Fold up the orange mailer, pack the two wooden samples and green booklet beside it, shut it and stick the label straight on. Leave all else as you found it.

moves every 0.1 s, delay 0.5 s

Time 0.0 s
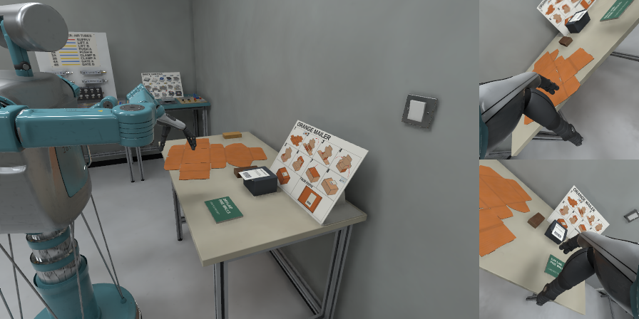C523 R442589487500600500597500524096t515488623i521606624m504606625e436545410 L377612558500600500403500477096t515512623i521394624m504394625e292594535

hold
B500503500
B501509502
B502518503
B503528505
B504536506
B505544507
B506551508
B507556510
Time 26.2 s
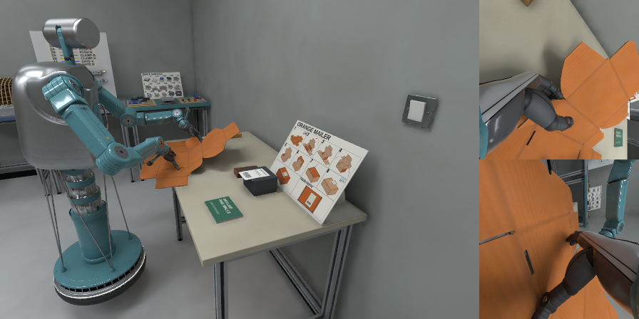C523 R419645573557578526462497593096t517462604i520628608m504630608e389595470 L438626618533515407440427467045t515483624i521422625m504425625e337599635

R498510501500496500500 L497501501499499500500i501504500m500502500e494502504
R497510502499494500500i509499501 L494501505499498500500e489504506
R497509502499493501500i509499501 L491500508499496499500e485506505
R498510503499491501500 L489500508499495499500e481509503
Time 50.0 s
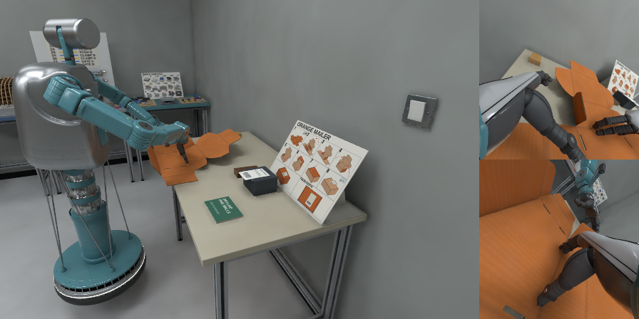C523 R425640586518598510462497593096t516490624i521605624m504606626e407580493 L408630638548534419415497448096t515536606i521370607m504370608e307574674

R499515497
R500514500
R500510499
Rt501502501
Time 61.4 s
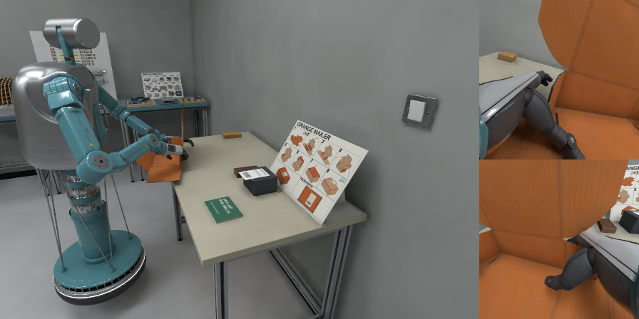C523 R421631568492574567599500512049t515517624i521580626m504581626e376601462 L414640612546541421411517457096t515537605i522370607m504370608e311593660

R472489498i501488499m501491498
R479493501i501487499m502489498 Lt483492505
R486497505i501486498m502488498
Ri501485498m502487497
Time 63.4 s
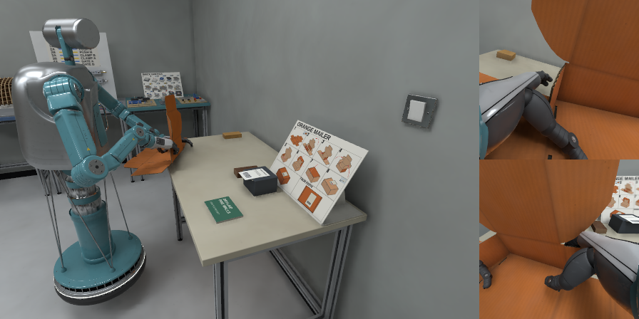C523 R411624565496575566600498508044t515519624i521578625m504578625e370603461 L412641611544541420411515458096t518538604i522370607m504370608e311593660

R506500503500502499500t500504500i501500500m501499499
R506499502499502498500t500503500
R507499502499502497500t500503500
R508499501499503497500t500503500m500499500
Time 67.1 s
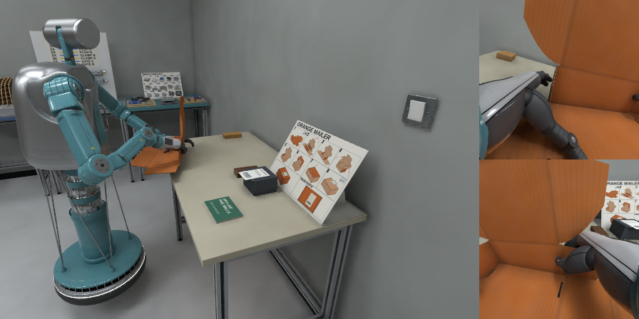C523 R423625568496574567599496511000t517561617i520572625m504572624e377602465 L415640612546541421411516457096t517537606i522370607m504370608e312593660

hold
R501501503500497501500
R503502505501495501500
R506503506502494501500
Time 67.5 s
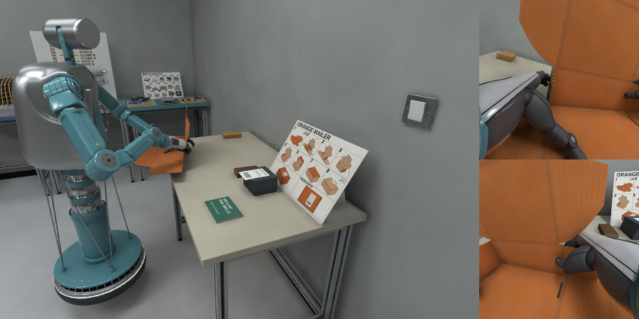C523 R425626570491574567599499515000t517561617i520572625m504572624e381599465 L415640612546541421411516457096t517537606i522370607m504370608e312593660

R508505507502493500500 Lt483491505
R508507508503492501500
R509507508503491501500
R508509507504492502500 Lt483493503
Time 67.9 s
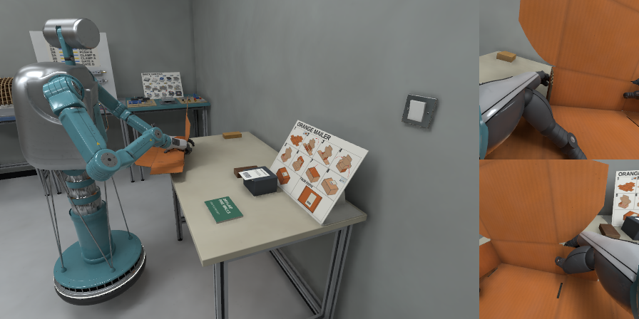C523 R427627570488573567598499518000t518561617i520572625m504572624e382598465 L415640612546541421411516457096t516536606i522370607m504370608e312593659

R507510507504493502500 Lt484494502
R505509506504494502500t501514491 Lt484495502
R505508506503494502500 Lt485496501
R503507505502495502500 Lt486497501
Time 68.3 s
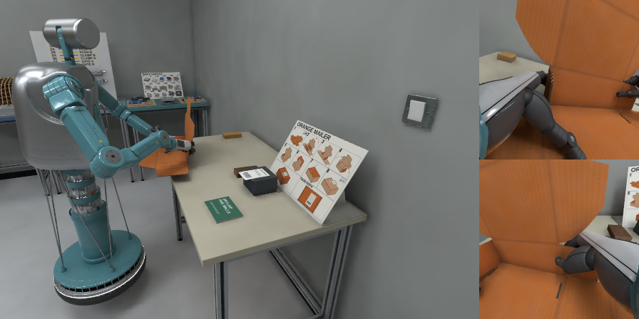C523 R430629572482571568596499527000t518561617i520572625m504571624e386595466 L415640612546541421411517457096t515534608i522370607m504370608e312593660

R501505504502497501500 Lt487497500
Lt487498500
R499501503 Lt487498499
Lt488499499i499500500
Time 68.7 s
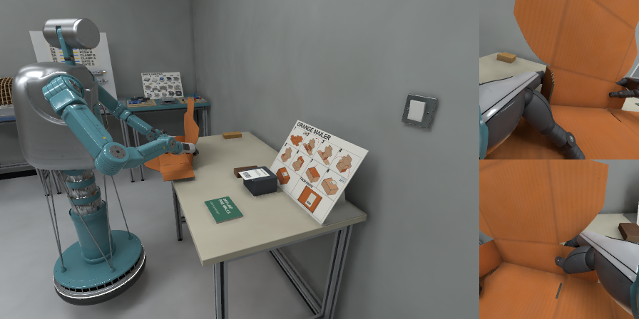C523 R433632574475566571594499534000t518561617i520572625m504571624e390592467 L415640612546541422412518457096t513534609i522370607m504370608e312594659

hold
Lt488500498
hold
hold
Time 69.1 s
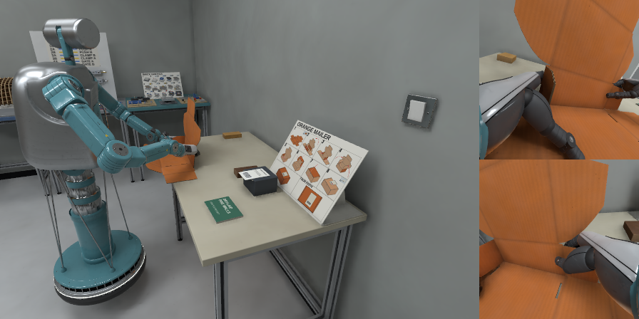C523 R433633574473565572593499536000t518561617i520572625m504571624e391591467 L415640612547541422412518456096t513534608i522370607m504370608e312594659

Rt500508496i500489498m500496499 Lt489500498
Rt501500500i500499500m500499500 Lt489501497
Rt500499500i500501500m500501500
Rt500498500i500501500m500501500 Li501501501
Rt500498500i500501500m500502500 Lt489501498
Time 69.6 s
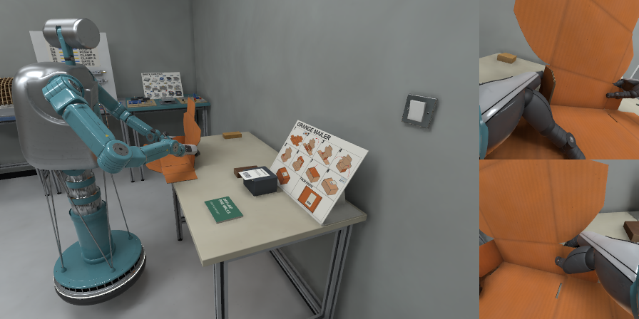C523 R434633575473565572593499536000t518561617i520573625m504571624e391591467 L415640611548541422412519456096t514535607i521370607m504370608e311595658

Rt500497500i500502500m500502500
Rt498480504i501509500m500509500 Lt489501498
Rt498468506i501515499m500512500
R500501501499499500500t498467505i501515499m500508500 Lt488501497
Rt499477503i501511499m500502500 Lt487501497i500502501
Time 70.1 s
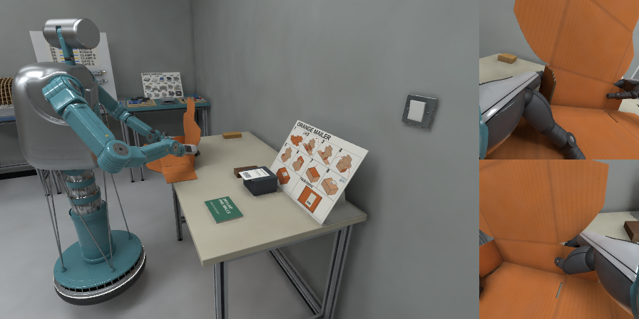C523 R433633575473564572593499536001t518559618i520575625m504574625e392591467 L415641611548541422412519455096t515535607i521370607m504370608e311595658

Rt499487501i501506500m501498501
Rt500493501i501502501m501497501 Lt487502497
R499500497i501499500m500496500 L498508497501502499500t488502496
R495499490t500498500i501497500m500495500 L499509496500503499500
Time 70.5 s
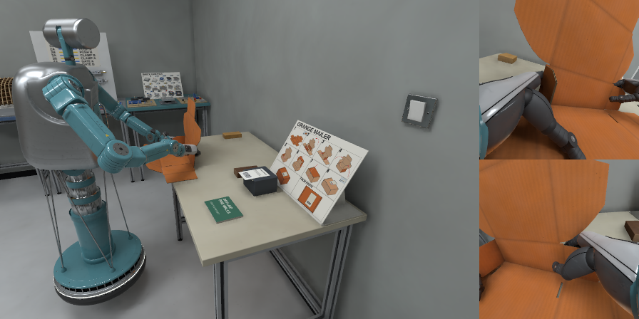C523 R433633575473564572593499537041t516531623i521589625m504585625e392591467 L416641611548540422412519455096t515536607i521370607m504370608e311595658

R497498483498499501500i501497500m500495500 L500510496498504500500i500500501
R507497480497498503500i500497501 L501511496496506501500t489502496i500499500
R515497480496497504500 L501511497496507501500
R520498480496496504500i499496500e520469493 L502510498497506501500t489502497
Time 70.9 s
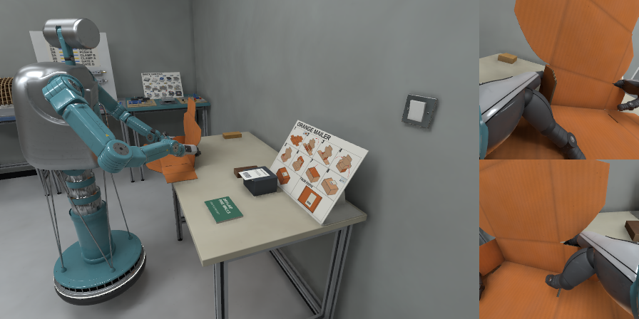C523 R433633574472564571593499537055t515517625i521594625m504582625e392591467 L415641611548540422412518456096t515536607i521371607m504370608e311595658

R518498480496497503500i499496500e515474494 L501508499499504500500t489502497i500500499
R514499480498498502500i500495500 L500507499
R507501485499499502500i500496500
R504501493i500495500 Lt491501496
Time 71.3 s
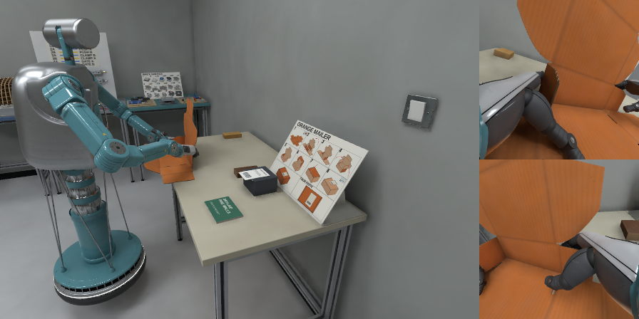C523 R434631567469566569592503539052t515517624i522590626m504577625e394585461 L416642610541537417409513460096t515537605i521370608m504370608e318591660

Ri500496500 Lt492501496
Ri500495500 Lt491501496
Ri500496500 Lt492502496
Ri500496500 Lt492502497i500500501
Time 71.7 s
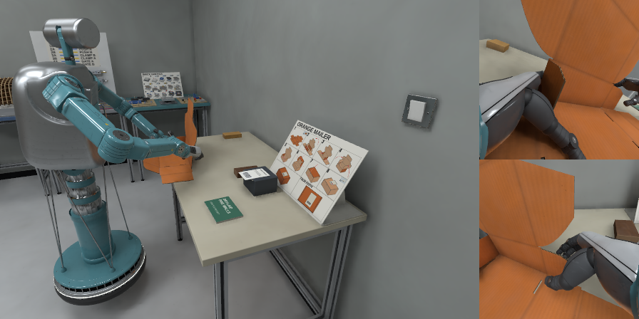C523 R439631559465567565591507542049t515517624i521585626m504577625e398577459 L416643609538536415408510463096t516538606i521371607m504370608e321589660

Ri500498500
R498501498499502501500
R495501495498505502500
R487500494498508502500
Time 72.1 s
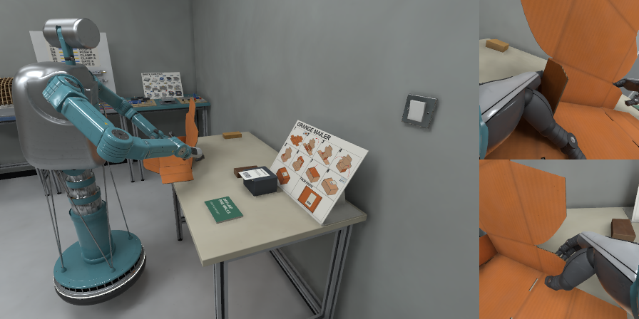C523 R440631559464567565591508542046t515517624i521579626m504577625e398577458 L416643609538536415408510463096t516537605i521370606m504370608e321589660

R477498494497509500500e480512484
R469496496495509497500e474519485 Lt492501497
R464496503495508494500e473524492 Li500501501
R462496514496507492500i500498500
